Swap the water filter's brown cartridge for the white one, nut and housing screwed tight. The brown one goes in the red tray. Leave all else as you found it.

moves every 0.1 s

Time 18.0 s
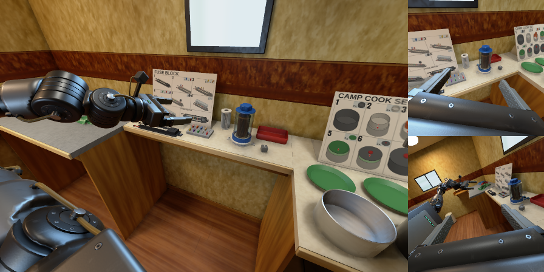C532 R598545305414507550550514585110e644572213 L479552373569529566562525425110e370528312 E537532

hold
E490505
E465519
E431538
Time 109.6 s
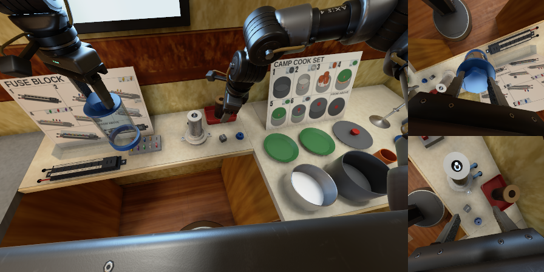C555 R517607353484596524515479597074e586522328 L435568322500600500409500540050e386487283 E495554

R534505501491466486500
R535508501489465487477
R536514501489466489500
R533526501491473492500
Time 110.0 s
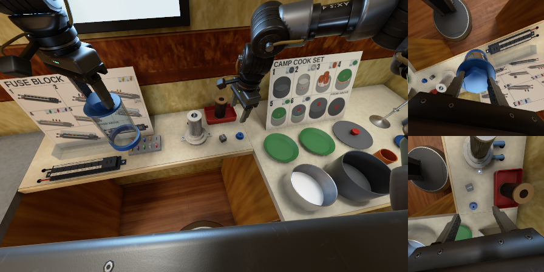C555 R532611354497600504462495592065e587521327 L435568322500600500409500540050e386488283 E495554

R528541502495485496500
R519549502e504528507
R510551501
R503542500
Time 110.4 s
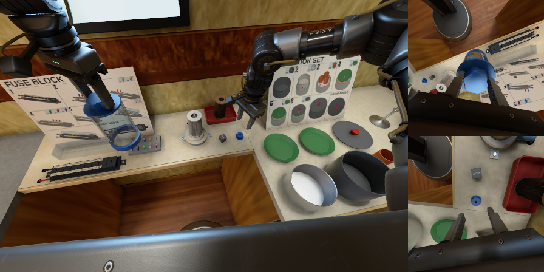C555 R540628354500600499450501587051e589531329 L434568322500600500409500540050e386488283 E495554

R500530499
R499516499
hold
R500501500
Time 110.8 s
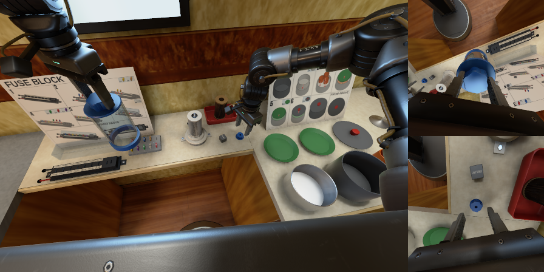C555 R541637354500600499450500587051e588537331 L435568322500600500409500540050e386488283 E495554

hold
hold
R500506500500502500500
R500513500500503500500
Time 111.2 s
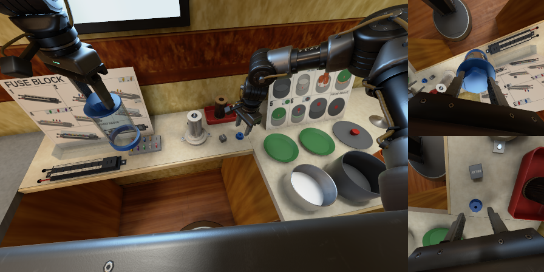C555 R540638354500600500452500588051e588537331 L435568322500600500409500540050e386488283 E495554

R500521499500504500500
R500525500501503500500
R500524500
R500519499
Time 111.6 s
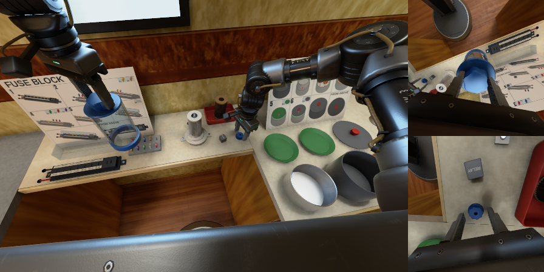C555 R540647354500600500455500589051e587544332 L434568322500600500409500540050e386488283 E495554

R500510499
R500504499
hold
R500500500500500500466
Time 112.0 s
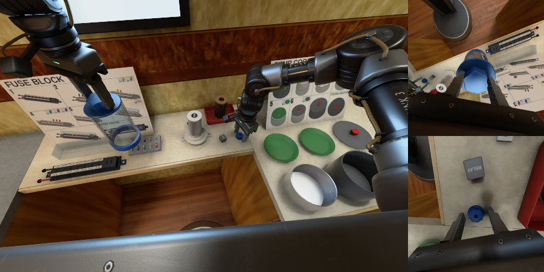C555 R540649354500600500455500589051e587546332 L435568322500600500409500540050e386488283 E495554

hold
hold
hold
R500500500
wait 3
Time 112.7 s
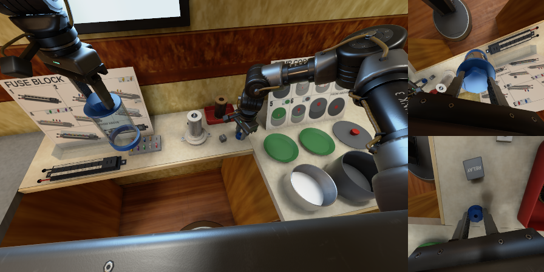C555 R540649354500600500455500589029e587546332 L435568322500600500409500540050e386488283 E495554

R500494500
R500486500
R500471500
R500458499
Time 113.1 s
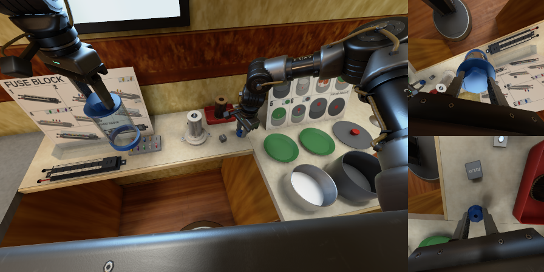C555 R540644354500600500454500589029e588542331 L434568322500600500409500540050e386488283 E495554

R500447499
R499441500
R496440500e499457490
R491441500
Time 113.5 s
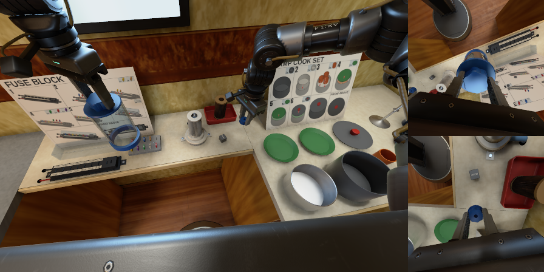C555 R540622355500600501455499589029e590528328 L434568322500600500409500540050e386488283 E495554

R479447500499496499500
R466456500499491499500
R452470500500482500500
R443483500500475500500
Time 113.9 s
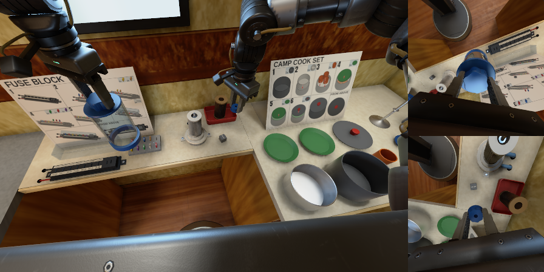C555 R528604355500600500445500583029e579516327 L434568322500600500409500540050e386488283 E495554

R439494499500469500500
R439499499500467500500
R440502499500468500500
R443502500500471501500
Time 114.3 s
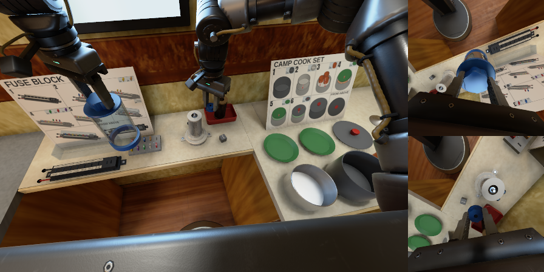C555 R502603354501600500413501549029e557514328 L435568322500600500409500540050e386488283 E495554

R452504499500478501500
R465507499500485501500
R480511500500492500500
R492512500
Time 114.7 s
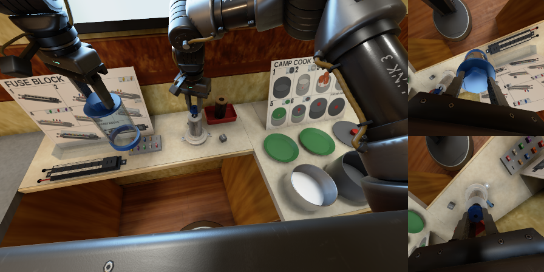C555 R489606354501600499405501532029e542516326 L435568322500600500409500540050e386488283 E495554

R499509500
hold
hold
hold
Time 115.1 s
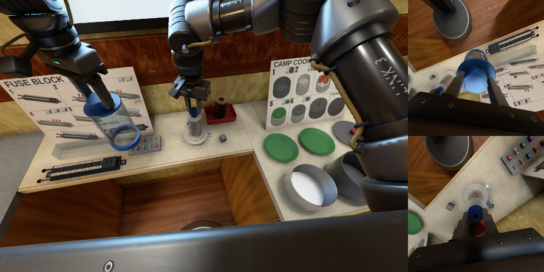C555 R489608354500600499405501532029e541518327 L434568322500600500409500540050e386488283 E495554

hold
R500500500
R500501500
R500503500
R501505499
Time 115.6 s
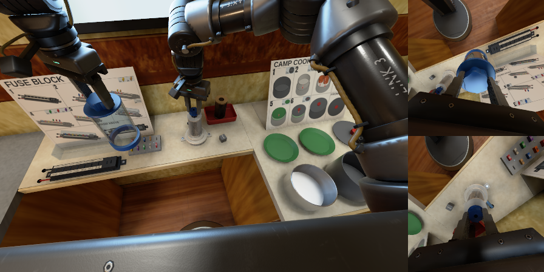C555 R489608354500600499405501532029e541518327 L435568322500600500409500540050e386488283 E495554

R501506499
R500506500
R500506500
R500505500
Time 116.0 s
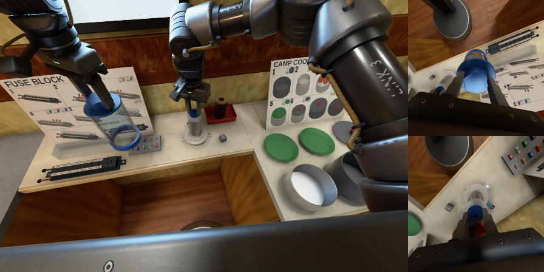C555 R489610354501600500405501532029e541519327 L435568322500600500409500540050e386488283 E495554

R500504500
hold
hold
hold
R500500500
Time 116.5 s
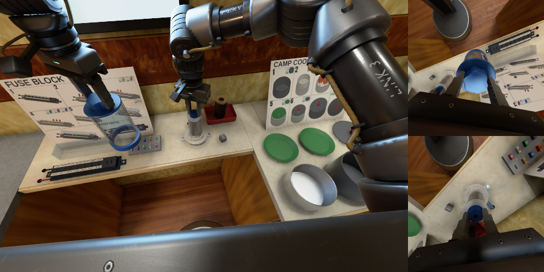C555 R489611354500600500405500532029e541520328 L435568322500600500409500540050e386488284 E495554

hold
hold
hold
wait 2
R500500500500514500500
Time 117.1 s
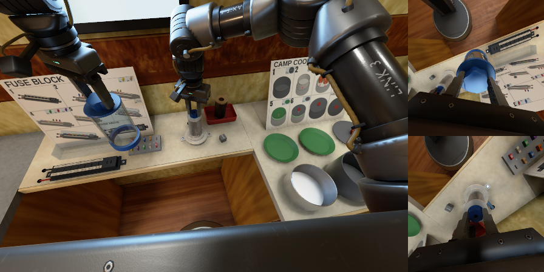C555 R489611354500600500405500533029e541520328 L434568322500600500409500540050e386488283 E495554

R500500500500529500500
R499500500500544500500
R499500500500552500500e502508503
R499500500501558500500e501505502
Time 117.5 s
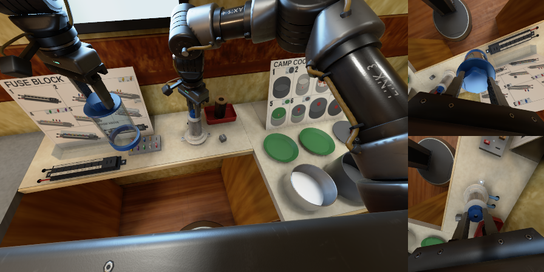C555 R489611354500600500440500580029e542523329 L434568322500600500409500540050e386488283 E495554

R499500500501560500500e499500500
R499500500500559500500e499500500
R499500500500559499500e498499499
R499500501501559499500e498502500
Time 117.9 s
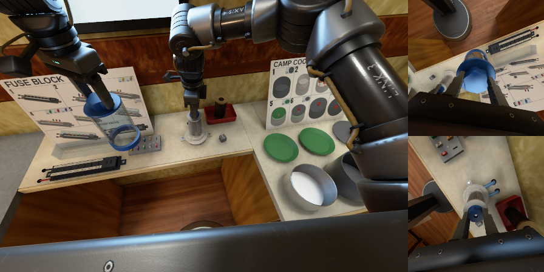C555 R489611354500600499506501600029e543523329 L434568322500600500409500540050e386488283 E495554

R499500501500559499500e498501500
R499500501500559499500e498499499
R499500501500559499500e498499499
R499500501500559499500e497499499
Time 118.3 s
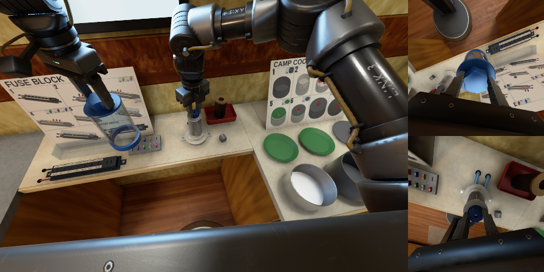C555 R489611354500600500581501559029e543523329 L434568322500600500409500540050e386488284 E495554

R499500501500559499500e497499499
R499500501500559499500e497498499
R500500502500559499500e497501500
R500500502500559499500e497501500
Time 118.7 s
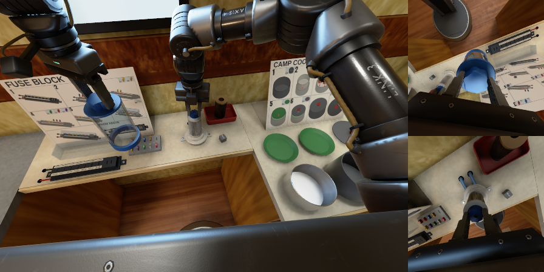C555 R489611354499600500599501484029e543523329 L434568322500600500409500540050e386488284 E495554

R500500502500560499500e497500499
R500500502500559499500e497500499
R500500501500559499500e497499499
R500501501500559499500e497499499
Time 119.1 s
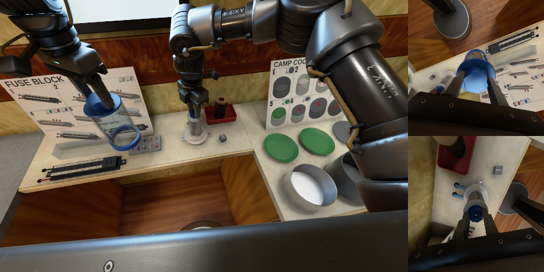C555 R489611354500600500566500425029e543523330 L434568322500600500409500540050e386488283 E495554

R500501501500559499500e497499499
R501501501499559499500e498502500
R501501501499559499500e498501500
R501501501499559499500e498499499
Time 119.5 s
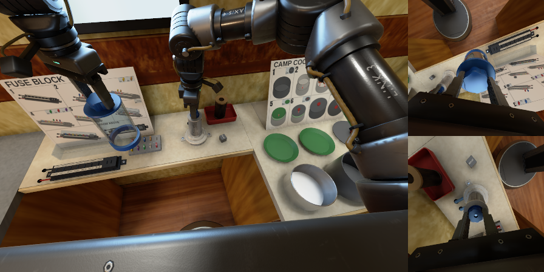C555 R489611354500600500493500400029e543524329 L435568322500600500409500540050e386488284 E495554

R501501501499559499500e498499499
R501501501499559500500e498501500
R501501500500560500500e500503501
R500501500500559500500
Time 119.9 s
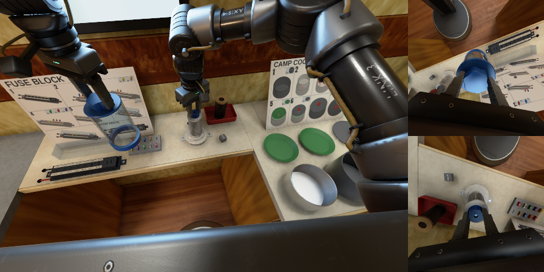C555 R489611354500600500424500435029e543523329 L435568322500600500409500540050e386488283 E495554

R500501500499556500500
R500501500499538500500
hold
hold
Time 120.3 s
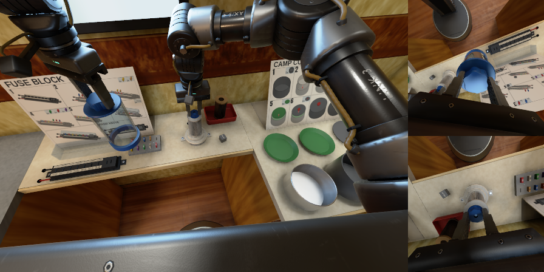C555 R489611354500600500402500482029e543527330 L434568322500600500409500540050e386488283 E495554

hold
hold
R500500500500500500500
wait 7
R500500500500500500514
hold
hold
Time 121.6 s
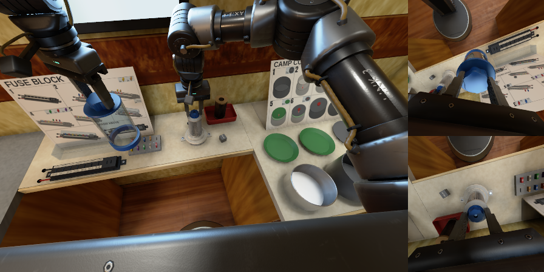C555 R489611354500600500402500482043e543527330 L435568322500600500409500540050e386488283 E495554

hold
R500500499500495500500
R500500499500475500500e496486495
R500500500500453500500
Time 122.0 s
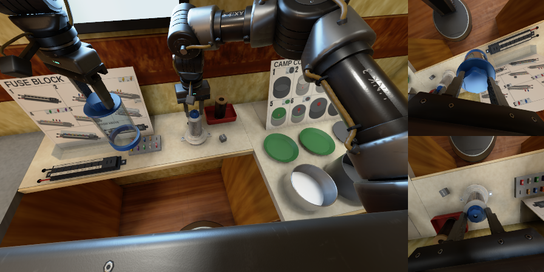C555 R489612354500600500404500471043e543525330 L434568322500600500409500540050e386488283 E495554

R501499500500440500500
R500499499499438500500
R500500499499437500500
R500500500500438500500
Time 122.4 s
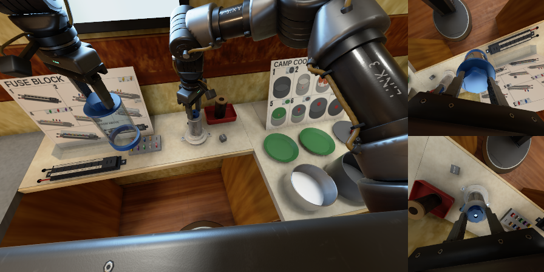C555 R489611354500600500455500410043e541520327 L435568322500600500409500540050e386487283 E495554

R500500500500438500500e495485493
R500499500500437500500
R500499499500437500500
R500499500500437501500
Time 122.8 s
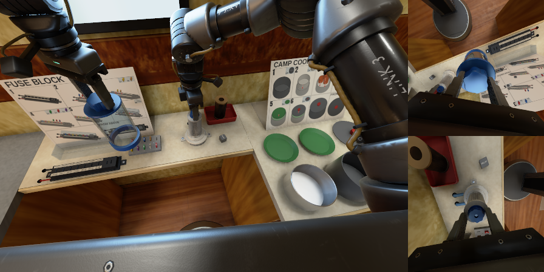C555 R489612354501600500536500407043e539515325 L435568322500600500409500540050e386488283 E495554

R501499500499437501500e498495497
R501500500500438500500e501501500
R501500499500438500500e502504502
R500500499500438500500
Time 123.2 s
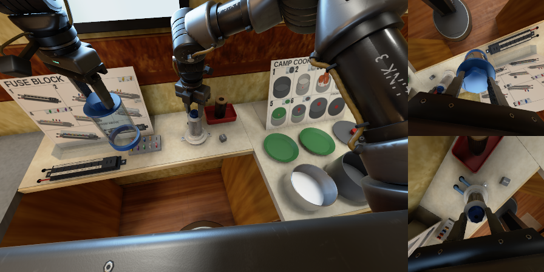C555 R489611354500600500589500455043e539513324 L434568322500600500409500540050e386487283 E495554

R500499500500437500500e499498499
R500500500500437500500e500500500
R500500499500438500500e502502502
R500500500499437500500e500502501
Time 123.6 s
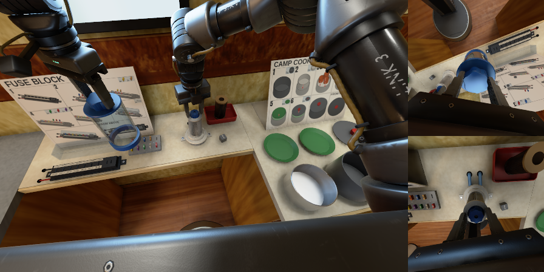C555 R489611354500600500589500545043e538513324 L435568322500600500409500540050e386488283 E495554

R500500500499437500500e501501500
R500500500500437500500e500499499
R500499499500438501500e500497499
R500499499500443501500e501500501
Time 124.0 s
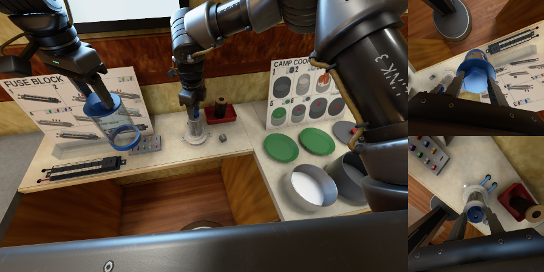C555 R489611354500600500526500597043e538513324 L435568322500600500409500540050e386487283 E495554

R500500499500463500500
R501500500500484500500
hold
R500499500500500500474
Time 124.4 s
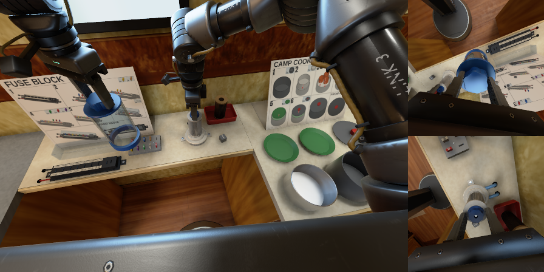C555 R489611354500600500493500600043e538513324 L435568322500600500409500540050e386488283 E495554

hold
hold
hold
hold
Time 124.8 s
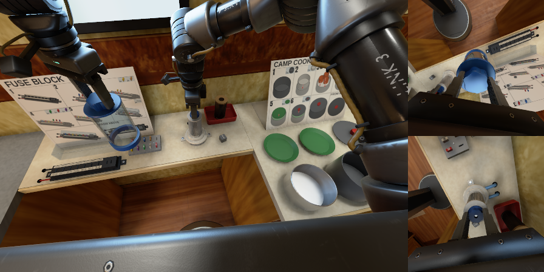C555 R489611354500600500493500600030e538513324 L435568322500600500409500540050e386488283 E495554

hold
R500500500500505500500
R500500500500525500500
R500500500500547500500
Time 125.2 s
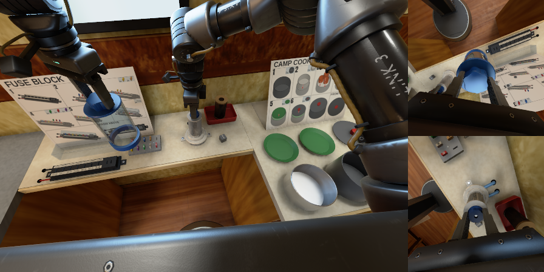C555 R489611354500600500513500599030e539514325 L435568322500600500409500540050e386488283 E495554

R500500500500560500500
R500501500500563500500
R500501500500563500500
R500501499500562500500
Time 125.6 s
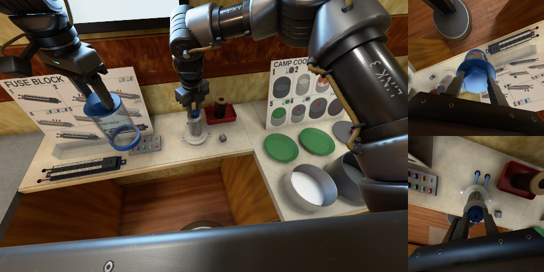C555 R489611354500600500576500565029e541520328 L434568322500600500409500540050e386488283 E495554

R500501499500562500500
R500501499500562500500e502507503
R500501499500563499500e500502500
R500501499500563499500e498499499
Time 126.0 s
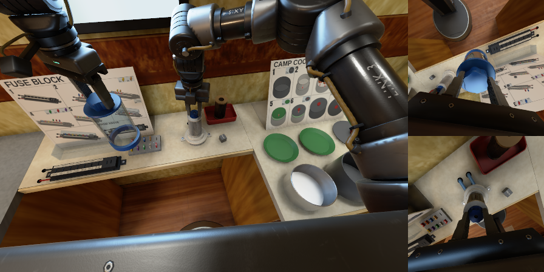C555 R489611354500600500597500478029e543523329 L434568322500600500409500540050e386487283 E495554

R500501499500563499500e498501500
R499501499500562499500e499501500
R499501499500562499500e498499499
R499501499500563500500e499501500
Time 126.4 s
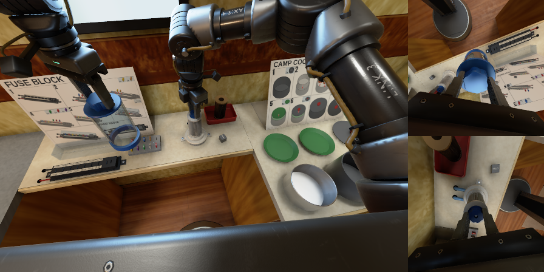C555 R489611354500600500549500413029e542523329 L434568322500600500409500540050e386488283 E495554

R499501499500563500500e499501500
R499501500500563500500e499501500
R499501500500562500500e499500500
R499501500500563500500e499500500
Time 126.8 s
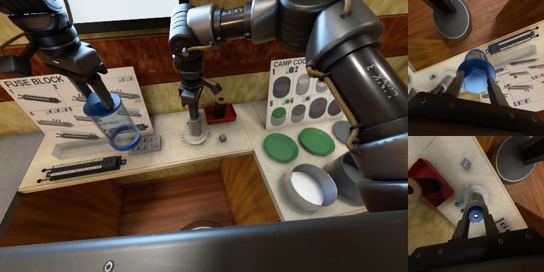C555 R489611354500600500468500405029e542523329 L434568322500600500409500540050e386488283 E495554

R499501500500563500500e499500500
R499501500500563500500e499503501
R499501500500563499500
R499501500500558499500e501510503
